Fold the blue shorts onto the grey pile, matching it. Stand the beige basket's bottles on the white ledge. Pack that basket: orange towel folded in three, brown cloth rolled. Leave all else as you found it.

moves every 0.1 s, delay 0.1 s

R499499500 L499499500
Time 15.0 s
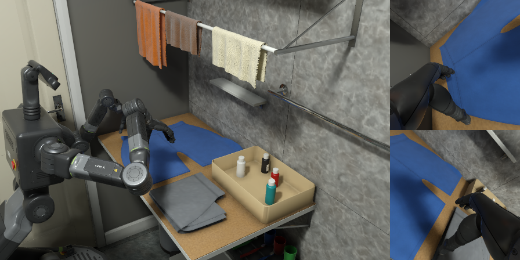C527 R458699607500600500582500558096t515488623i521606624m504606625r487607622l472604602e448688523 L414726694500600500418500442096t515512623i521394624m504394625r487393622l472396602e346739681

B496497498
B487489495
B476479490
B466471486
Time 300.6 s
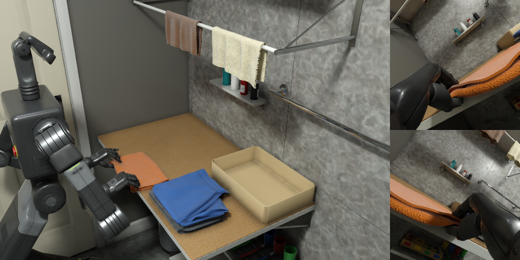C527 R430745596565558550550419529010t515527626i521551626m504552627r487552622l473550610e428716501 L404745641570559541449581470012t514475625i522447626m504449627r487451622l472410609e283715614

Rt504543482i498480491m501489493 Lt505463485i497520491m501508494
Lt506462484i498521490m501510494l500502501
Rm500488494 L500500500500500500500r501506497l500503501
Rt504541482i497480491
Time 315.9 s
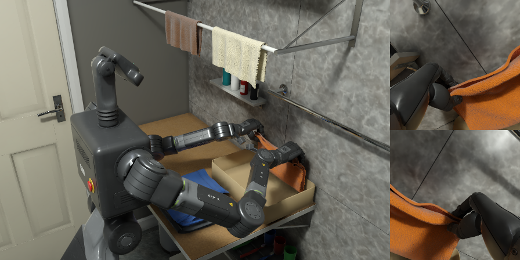C527 R600702578552574543564433538005t515532626i522552626m504552626r487548622l473549609e534689473 L574702623560574531436567463006t513471625i521450626m502450626r487453621l473415610e452703601

hold
hold
hold
hold
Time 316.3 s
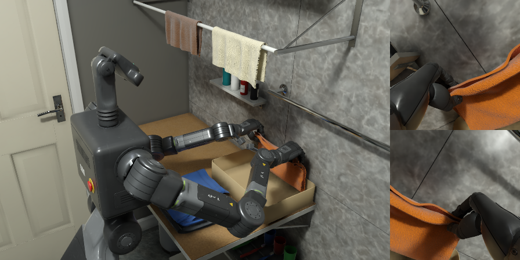C527 R600702578552574543564433537005t515532626i522552626m504552626r487548622l473549609e535689473 L574702623560574531436568463006t513471625i521450626m502450626r487453621l473415610e452703601

hold
hold
hold
R502506502500500499500 L502505502
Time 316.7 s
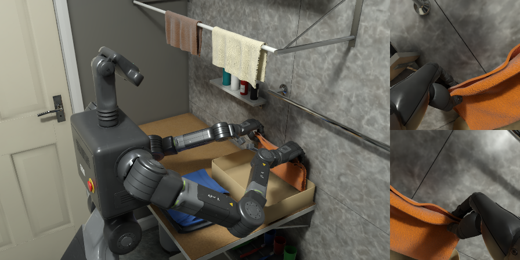C527 R600702578552574543564433537005t515532626i522552626m504552626r487548622l473549609e535689473 L574702623560574531436568463006t513471625i521450626m502450626r487453621l473415610e452703601

R504513503 L505513503
R503518502 L503517502
R500516499500501501500 L499516500499500501500
R494515497499500503500e500501499 L494515497498500503500
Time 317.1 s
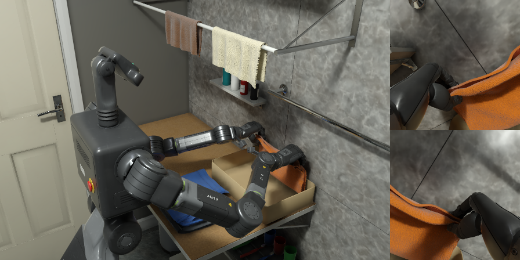C527 R602708579553574543564433538005t515532626i522552626m504552626r487548622l473549609e533692475 L576708624560574531436567463006t513471625i521450626m502450626r487453621l473415610e453704599

R490513495497500505500e501499496 L490514495497500505500
R489511493496500506500e502499494 L488512493497500506500
R488510493496500507500e502499494 L488509493496500506500
R487510492496500507500e502498493 L487509493496500507500
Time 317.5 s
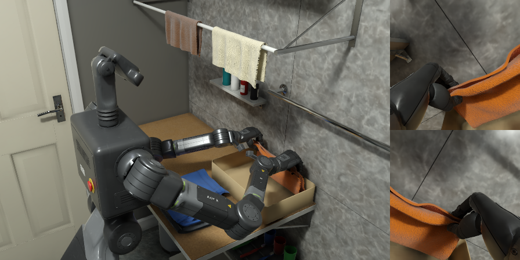C527 R598714577547579539568439540005t515531626i522551626m504552626r487548622l473549609e533692472 L572714622554579527431561460006t513471625i521450626m502450626r487453621l473415610e450706600

R486508493496500507500e502497494 L487509493496500507500
R487510493496500506500 L487510492496500507500
R488509493496500506500 L487510493496500506500
R488510493496500506500 L488509494497500506500
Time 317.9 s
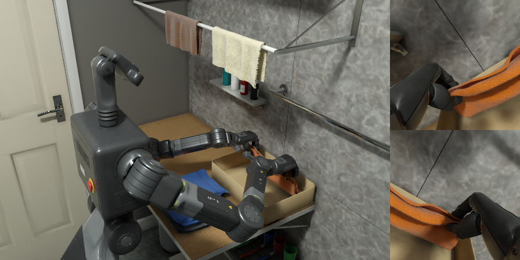C527 R593718574541584536573447543005t515531626i522551626m504552626r487548622l473549609e534691470 L567718619547585523427553457006t513471625i521450626m502450625r487453621l473415610e449706601

R488510494497500506500 L488510494497500506500
R489511494497500506500 L489510494497500506500
R489510494497500506500 L489511494496500506500
R490510494496500506500 L490511494496500506500m503510495
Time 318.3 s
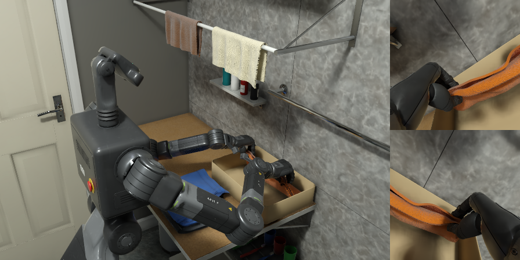C527 R588723572533589532577455545005t515531626i522551626m504552626r487548622l473549609e533692468 L562723616540590519422544455006t513471625i521450626m502451625r487453621l473415610e446708601

R490511494496500506500 L490511495497500506500t506460483
R491510495497500506500 L491510495497500505500
R491511495497500505500 L491510495497500505500
R491511495497500505500 L491511495497500505500
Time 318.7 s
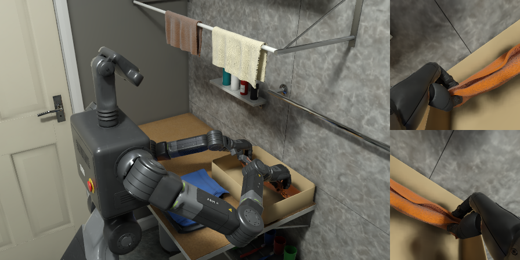C527 R584729569525593527581465547006t515531626i521551626m504552626r487548622l473549609e533692467 L558729613532594514419535453006t513471625i521450625m503451625r487453621l473415610e445709601

R491511495497500505500 L491511495498500505500e497500502
R491511495497500505500 L491512495498500504500
R491512496497500504500 L491511496497500504500i497521490
R492512496498500504500e500499499 L492512496497500505500
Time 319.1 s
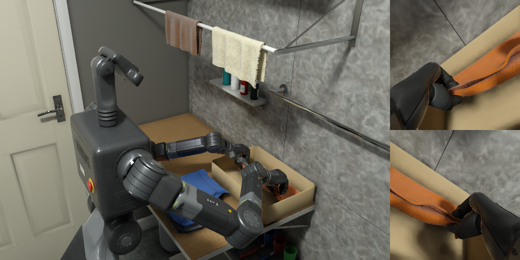C527 R580734567519596523583472548005t515531626i521551626m504551626r487548622l473549609e532693466 L554734611526596511417528452006t513471625i521450625m503451625r487454621l473415610e443710601

R493511496498500504500 L493510497497500504500m502510495
R496506497498500503500 L495507497498500503500t506459482m502511495
R497502499499500502500
R499498500
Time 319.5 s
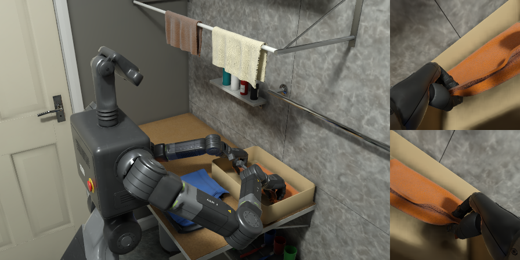C527 R578738565515597520584477549006t515530626i521551626m504551626r487548622l473549609e532693466 L552738610521597508416522451006t513472625i521451625m503451625r487454621l473415610e443710601

Lt506458482
hold
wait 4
Rt504537484i498483492m500492496r500502500l499502500 Lt505463485i498515493m502506496r500499500
R499499499t501516494i500505501m500508500r500511501l497513502 Lt503483495i500497500m501492500r499488502
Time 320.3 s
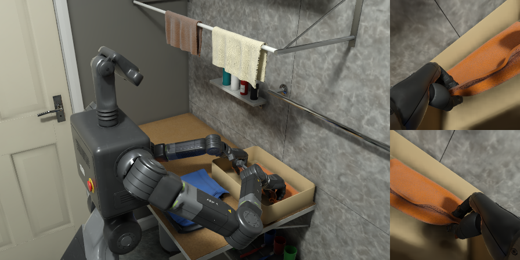C527 R578738566514597520584478549006t515530626i521551626m504551626r487548622l473549609e533693466 L552738610521597508416522451006t513472625i521451625m502452626r487454621l473415610e443710601

R498500499t500490499i500523501m500520501r499528501l498528501 L499499499t502508499i500473502m501470502r498473503
R498500499499500501500t500480499i500527500m501524501r500529501l500529500 L499500499500500501500t502518499i500467500m501470500r499466502
R499500500t500475499i499524498m501520499r501520499 Lt502523499i499474498m502475498r500472499
R499500500500500501500t500484499m500515498r501509498l502510498 L499500500499500501500t500514500i500486498r500488498
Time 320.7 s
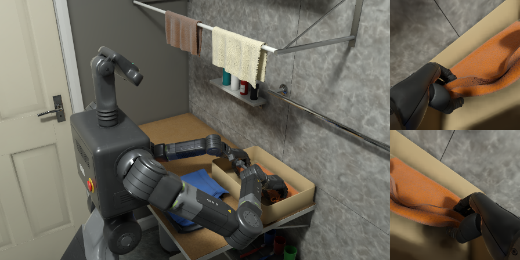C527 R578738565513597519584479549038t515520625i521574627m504572627r487575624l471577611e533693466 L552739610520598508415521451042t515481625i521424627m503424627r486424624l472415610e443710600

R498501500500500501500t500495500i500506499m500508499r501505498l501506499 L498500500t500504500i500497499m501496499r501497498
R498500499499500501500t500501500i501501500m500503500r500504499 L498500500499500501500
R499500499499500501500 L498500499
R499500500499500501500 L499500499500499501500t500499500r501500500
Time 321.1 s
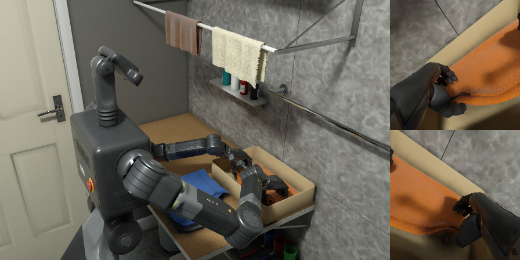C527 R577739565512598519585480549057t515511624i521583626m504582625r488583621l472585609e533693466 L551739610519598506415519451057t515489624i521417625m504417625r487417622l472415610e443709601

R498500500 L499500499500500501500
R498500500500500501500 L499500500499500501500
R499500499500500501500
hold
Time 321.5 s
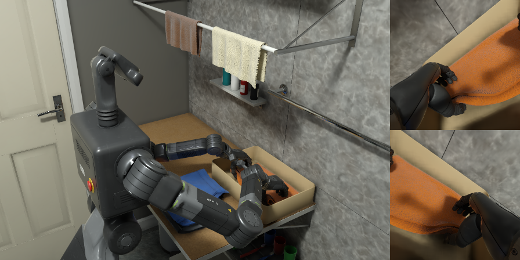C527 R577740565510598518585482550056t515511624i521582626m504582625r488583621l472585609e533693467 L551740610517598506415518450056t515489624i521417625m504417625r488417622l472415610e444709600

L499499499
hold
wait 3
R493497496498500503500 L493497496499500503500
R487494493497500505500 L487494493497500506500
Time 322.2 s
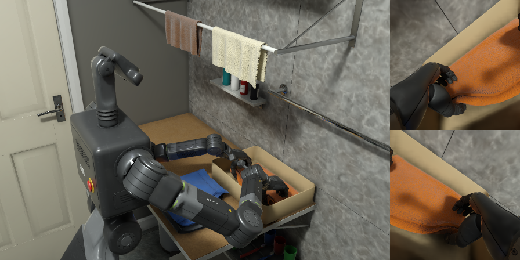C527 R577740565510598518585483550056t515511624i521582626m504582625r488583621l472585609e533693467 L551740609517598505415517450056t515489624i521417625m504417625r488417622l472415610e444709600

R487491493497500505500 L487491493497500505500
R490489495498500503500 L490489495498500503500
R494484497 L494485497500500501500
R496479498501500498500 L496479498501500498500
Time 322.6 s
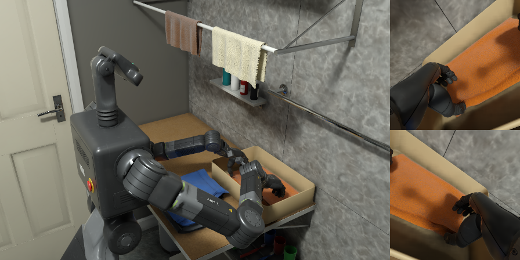C527 R572736562504599514586489550056t515511624i521582626m504582625r487583621l472585609e534691465 L546736607511599502414511450056t515489624i521417625m504417625r488417622l472415610e443709601

R496476498502500496500 L496476498502500496500
R495475497503500495500 L495475497503500495500
R494473497504500494500e504494491 L494474497504500494500
R494473497504500493500 L494473497504500493500
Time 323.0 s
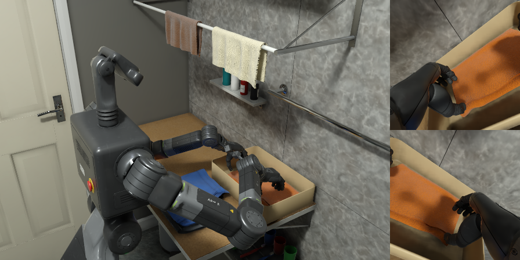C527 R571725561511598519585481549056t515511624i521582626m504582625r487583621l472585609e535689461 L545725606518598506415519450056t515489624i521417625m504417625r488417622l472415610e442709603

R493474497504500492500 L493473497504500493500
R493474497504500492500 L493473497504500492500
R493474496504500493500 L493475496505500492500e493499505
R493475495505500493500 L492476496505500492500
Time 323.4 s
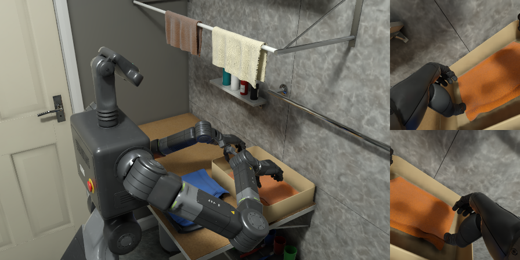C527 R569716560521595523583470548056t515511624i521582626m504582625r487583621l472585609e535688459 L543716605528595512418530452056t515489624i521417625m504417625r488417622l472415610e440710604

R491477495505500492500 L491476495504500492500
R490479495504500492500 L490479494504500492500
R490479495504500492500 L490480494505500492500
R489481495504500492500 L489482495505500493500
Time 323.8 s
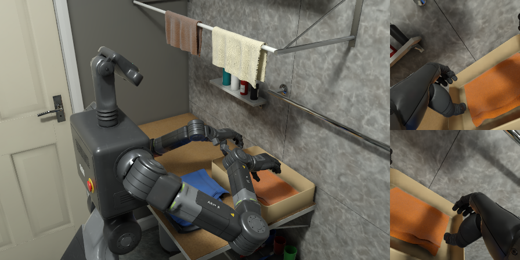C527 R566705558532590530578457545056t515511624i521582626m504582625r487583621l472585609e535688454 L540706603540590519422544454056t515489624i521417625m504417625r488417622l472415610e435711605

R489483494504500493500 L489483495504500494500
R489484494504500493500e500499492 L489484494503500494500
R489485494504500494500 L490485493503500494500
R490487495503500495500 L490487494503500494500
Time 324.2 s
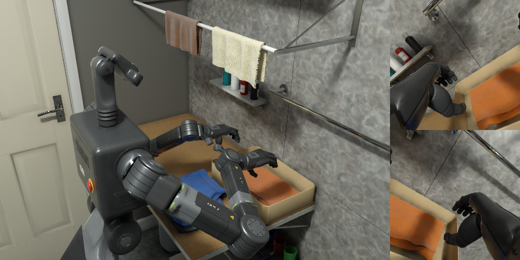C527 R562699556540585535574448543056t515511624i521582626m504582625r487583621l472585609e534688452 L536700601546586523426552457056t515489624i521417625m504417625r488417622l472415610e433712605

R493492497502500497500 L494491497
R497496499 L497496499
hold
hold
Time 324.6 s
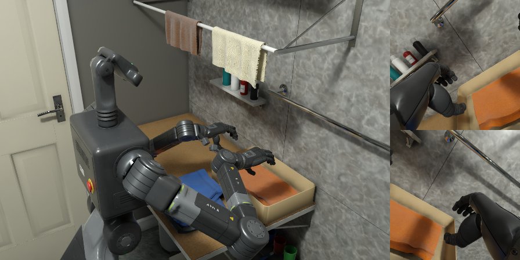C527 R560697555543582537572444541056t515511624i521582626m504582625r487583621l472585609e534688450 L534697600550583525428556458056t515489624i521417625m504417625r488417622l472415610e431713605

hold
hold
B500506500
B499517499
B498530499
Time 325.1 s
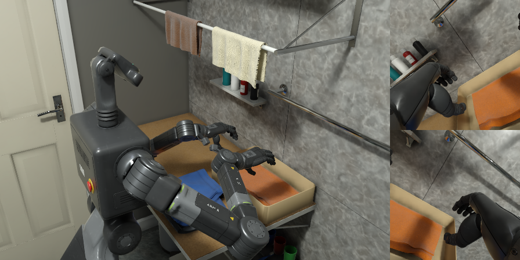C527 R560697556543582537572444541056t515511624i521582626m504582625r487583621l472585609e532688453 L534697600550583525428556458056t515489624i521417625m504417625r488417622l472415610e430713607

L496500505500500499500 B497541499
B497549499
B496555498
B496559498
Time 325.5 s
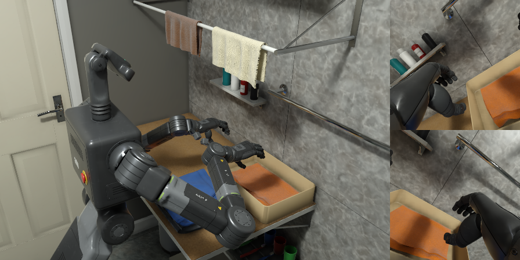C527 R551697570543582537572444541056t515511624i521582626m504582625r487583621l472585609e524688465 L525697614550583525429556458056t515489624i521417625m504417625r488417622l472415610e421713620

B496561498
B497559499
B497555499
B497549499
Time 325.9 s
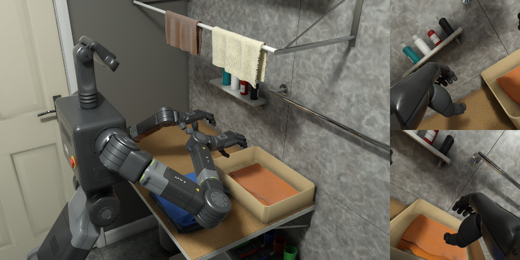C527 R536697591543582537572444541056t515511624i521582626m504582625r487583621l472585609e509688486 L511697635550583525428556459056t515489624i521417625m504417625r488417622l472415610e408713641

B497540498
B498530499
B499519499
hold
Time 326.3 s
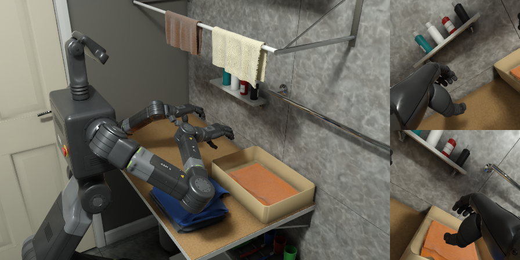C527 R526697606544582536572444540056t515511624i521582626m504582625r487583621l472585609e499688500 L501697651551583524428556459056t515489624i521417625m504417625r488417622l472415610e398713656

hold
hold
hold
hold
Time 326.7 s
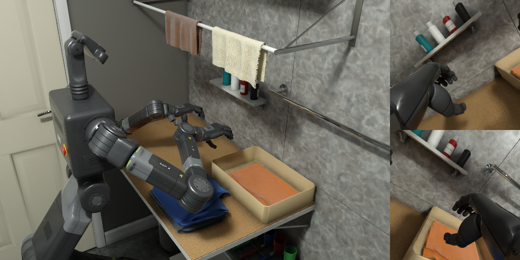C527 R526697606543582536573444540056t515511624i521582626m504582625r487583621l472585609e498688502 L501697651551583525428556459056t515489624i521417625m504417625r488417622l472415610e397713657

L497499502
hold
hold
hold
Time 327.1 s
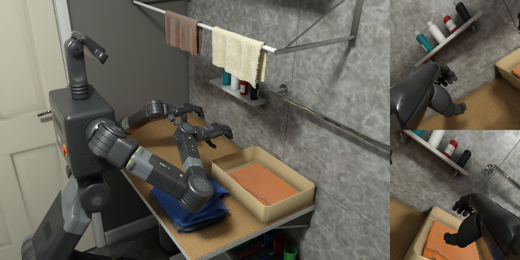C527 R525697607543582536572444540056t515511624i521582626m504582625r487583621l472585609e498688502 L500697652551583524428556459056t515489624i521417625m504417625r488417622l472415610e397713658

hold
Lt500503501i499496501m500506498r500502499l500501500
Lt500510501i498488501m500524487r500517494l501510500
Lt500518500i496485500m501536469r501538475l504530492
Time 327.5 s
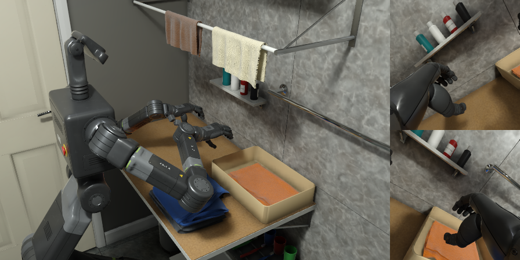C527 R526697607543582536572444540056t515511624i521582626m504582625r487583621l472585609e498688502 L500697651551583525428556459057t515489625i521417625m504418624r488418622l472415610e397713658

Lt500519498i495485499m502529460r502539456l507545469
Lt500514497i496488497m502516468r501524454l505535454
Lt500507498m501505483r500507473
Lm500502493r501501491
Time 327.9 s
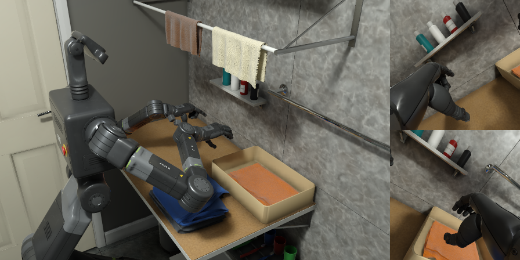C527 R526697607543582536572444540056t515511624i521582626m504582625r487583621l472585609e498688502 L500697651551583525428556459069t515510623i515397624m506456582r489460574l479462573e397713658

Lm500501494r501500498
Lm500500495r501500498l501500498
Lr500500498l501500498
Lr500500498
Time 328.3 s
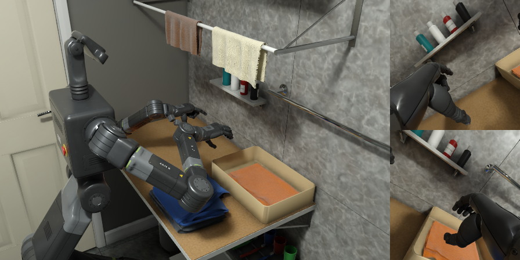C527 R526697607543582536573444540056t515511624i521582626m504582625r487583621l472585609e498688502 L500697651551583525428556459072t515513623i515395623m506457574r490460569l479462562e397713658

Lr500500498l500500499
Ll500500499
Ll500499499
L500499500500501499500r500499499
L502498499499502498500l500499499
L503497499498504497500e496497506
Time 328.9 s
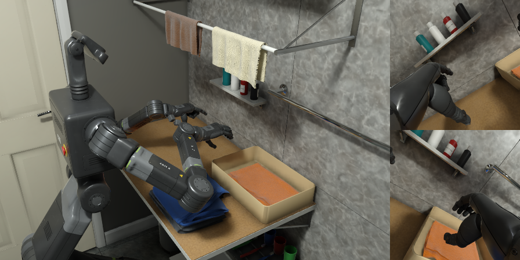C527 R526697606543582536573444540056t515511624i521582626m504582625r487583621l472585609e498688502 L501697651551582524428557460072t515513623i515395623m506457574r490460567l479461560e397713658

L505495499497506495500
L506494498496508493500e491494513
L507493497494509491500e489493515
L507490497493511490500e488491517
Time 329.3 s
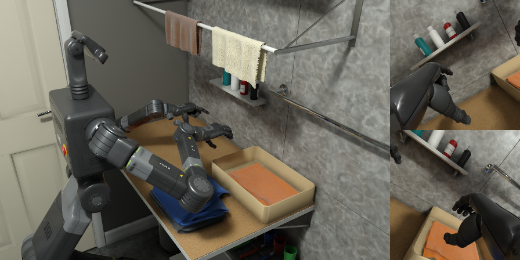C527 R526697606543582536573444540056t515511624i521582626m504582625r487583621l472585609e498688502 L504695650560579515429560463072t515513623i515395623m506457574r490460566l479461560e394711661

L505488496491513489500e486490518
L503485496489514488500e484488519
L500482496487514487500e482486520
L496478498485515486500e481484520
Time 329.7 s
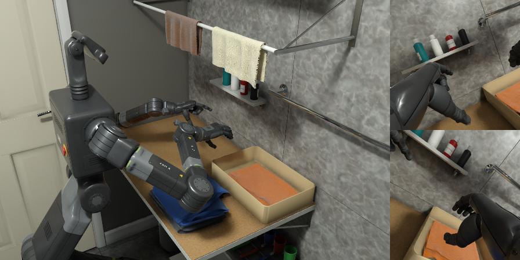C527 R526697607543582536572444540056t515511624i521582626m504582625r487583621l472585609e498688502 L507690648572569493433567467072t515513623i515395623m506457574r490460566l479461560e389707668

L492474499484516486500e480483520
L488469502482516485500e479482520
L484465505481515485500e479480519
L479462509481515485500
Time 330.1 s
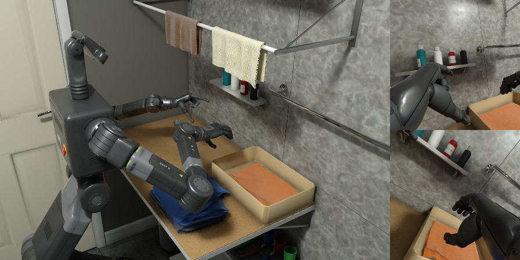C527 R526697607543582536573444540056t515511624i521582626m504582625r487583621l472585609e498688502 L503678647579547462440572465072t515513623i515395623m506457574r490460566l479461560e381700676

L476458512481514484500
L472456516480514484500
L469454519480514483500
L466455521482513483500
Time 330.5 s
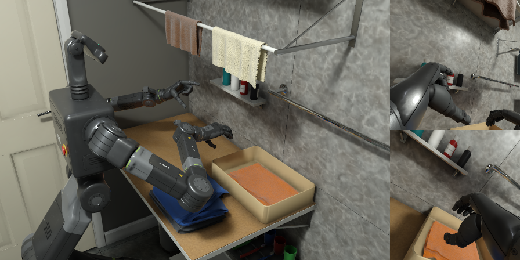C527 R526697607543582536572444540056t515511624i521582626m504582625r487583621l472585609e498688502 L491657653575511435449573454072t515513623i515395623m506457574r490460566l479461560e369689685

L465456523483511484500e481479510
L464458523485510485500e482479509
L465460523486509485500e484481507
L466464522488509485500e486483505
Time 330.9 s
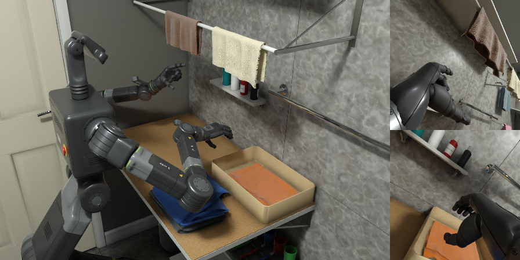C527 R525697607543582536572444540056t515511624i521582626m504582625r487583621l472585609e498688502 L478641661565483426457573446072t515513623i515395623m506457574r490460566l479461560e363682688

L469469519490507487500e489485504
L472474516492506488500e490488503
L477479513494505490500e493491502
L482484510495504493500e495493501
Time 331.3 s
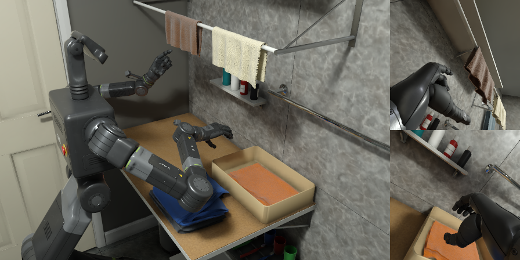C527 R525697607543582536572444540056t515511624i521582626m504582625r487583621l472585609e498688502 L465628670553462424465572440072t515513623i515395623m506457574r490460566l479461560e358675690

L488490506497503495500e496496501
L494495502
hold
L500498498
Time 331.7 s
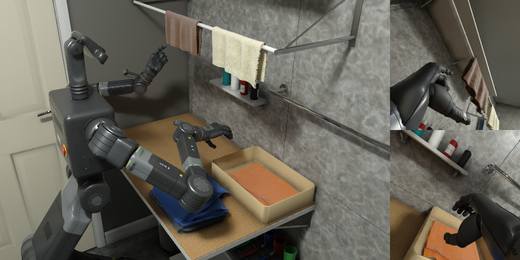C527 R525697607543582536572444540056t515511624i521582626m504582625r487583621l472585609e498688502 L460624672548457424467572439072t515513623i515395623m506457574r490460566l479461560e356673690

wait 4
L501499498
L501500497
hold
hold
